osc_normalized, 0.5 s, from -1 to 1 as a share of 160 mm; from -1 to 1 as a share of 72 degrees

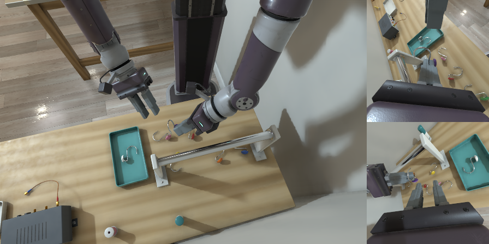R 406 -240 1009, 58 38 -72, -1 -88 -47, 28. L 463 -158 983, 5 -68 -73, -74 46 -49, 1. Camera 681 -179 1557, -39 6 -92, 12 99 1

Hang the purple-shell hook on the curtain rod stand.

[0.062, 0.326, 0.046, -0.005, 0.048, -0.032, 0.68, 0.002, 0.004, 0.000, 0.000, 0.000, 0.000, 1.00]
